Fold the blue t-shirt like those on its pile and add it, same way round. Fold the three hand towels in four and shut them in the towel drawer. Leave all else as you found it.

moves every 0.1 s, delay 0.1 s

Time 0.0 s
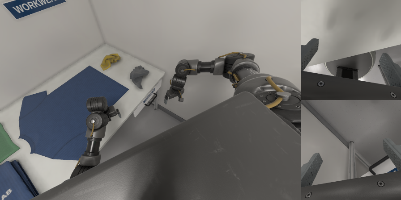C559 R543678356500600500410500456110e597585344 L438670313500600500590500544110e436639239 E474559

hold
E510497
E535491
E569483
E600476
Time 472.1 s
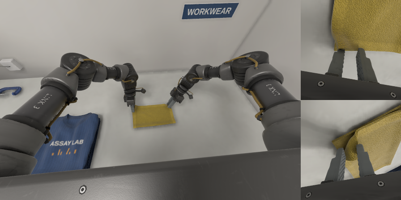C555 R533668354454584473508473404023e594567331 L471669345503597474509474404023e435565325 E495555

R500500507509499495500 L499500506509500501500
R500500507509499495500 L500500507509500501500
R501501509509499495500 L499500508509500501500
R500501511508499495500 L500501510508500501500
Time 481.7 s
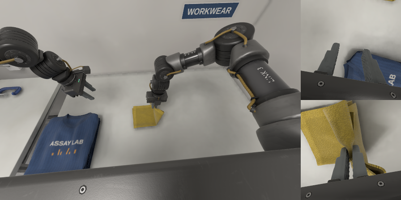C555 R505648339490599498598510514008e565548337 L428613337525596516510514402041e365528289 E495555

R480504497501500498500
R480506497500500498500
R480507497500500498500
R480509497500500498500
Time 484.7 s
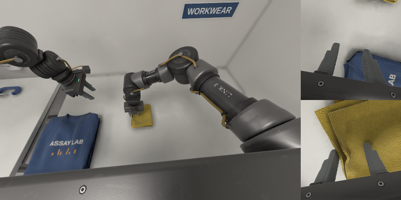C555 R475666334492600499599508514045e533564330 L428613337525596516510514401041e365528289 E495555

R490499498499500504500
R487499497499500504500
R486500496500500504500
R484500495500500504500
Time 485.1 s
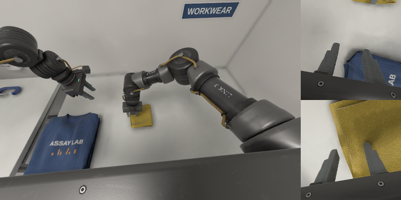C555 R471665333487599498598514514045e532565329 L428613337525596516510514401041e365528289 E495555

R484500496500500504500
R485499496499500504500
R486499497499500504500
R488499497499500504500
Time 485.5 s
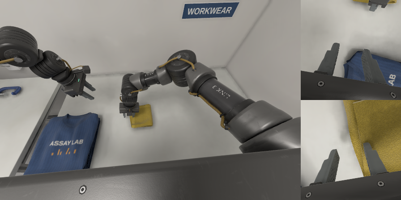C555 R466666332482598498597518514045e531566329 L428613337525596516510514402041e365528289 E495555

R490499498500500503503
R494494499500500502500
R496487499
R497479500
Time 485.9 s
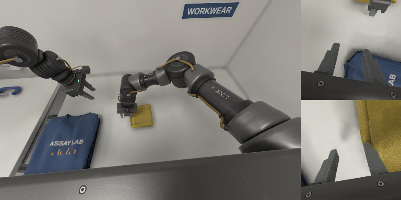C555 R461664331478598497597522514048e530566329 L428613337525596516510514401041e365528289 E495555

R497474499
R498475500
R499479500500500500503
R502488500500500499500
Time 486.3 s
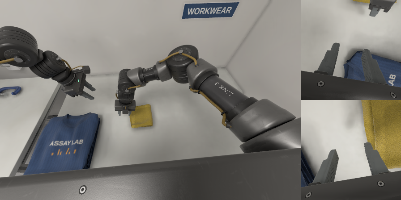C555 R460656331478597497596522514048e531561330 L428613337525596516510514401041e365528289 E495555

R506495501
R511499502500501498500e504495502
R516499503500501498500e507494504
R522499504500501497500
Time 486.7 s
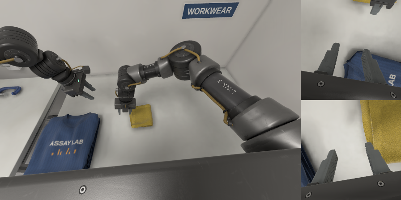C555 R463654331480598497597521513051e533558331 L428613337525596516510514401041e365528289 E495555

R527500505500501497503
R532499507
R536499507500501498504
R540500508500501498500
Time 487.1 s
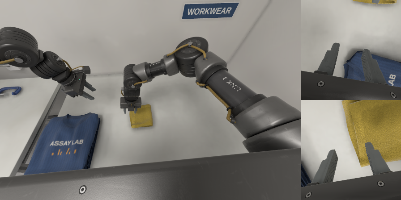C555 R472653333482598498598518512054e538557333 L428613337525596516510514402041e365528289 E495555

R543500508500501498500
R547500509500501498500
R546500509500501498500
R532500506e522493504
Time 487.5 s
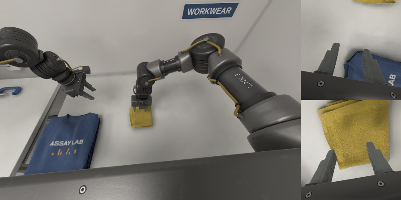C555 R487653336485599498598515511055e552555336 L428613337525596516510514402041e365528289 E495555

R515500503500500499500e510495501
hold
hold
hold
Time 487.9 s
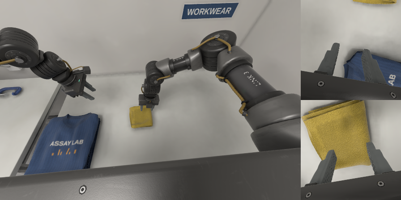C555 R495654338486599498598514511055e558554337 L428614337525596516510514402041e365528289 E495555

R503508499500500500503
R506516499
R507522499
R506521500
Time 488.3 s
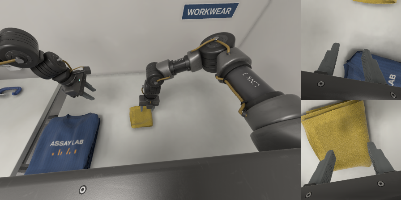C555 R497657338486599498598514511058e559557336 L428614337525596516510514402041e365528289 E495555

R504520499
R503519499
R501520499
R501521500
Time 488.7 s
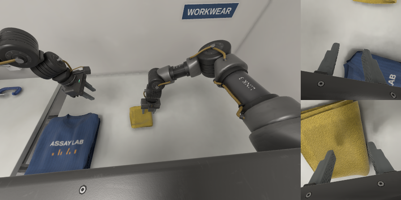C555 R498665337486599498598514511058e559563336 L428614337525596516510514402041e365528289 E495555

R500519500
R500515500501500500495
R499509499
R498504499500500500490
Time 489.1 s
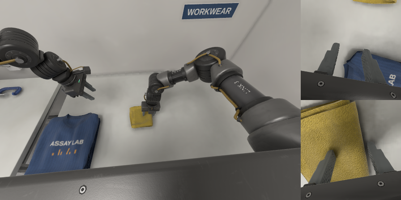C555 R498671337486599498598514511057e558567335 L428614337525596516510514401041e365528289 E495555

R498502499
R497502500500500500492
R496502499500500501500
R497502500500500501494
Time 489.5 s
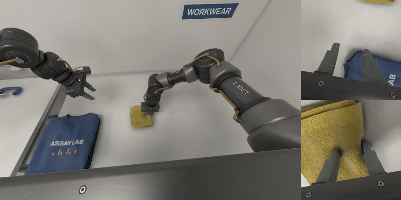C555 R497672337486599499598515511039e558568335 L428614337525596516510514402041e365528289 E495555

R496502499
R497503500500500500494
R495503499
R496503499499500500493
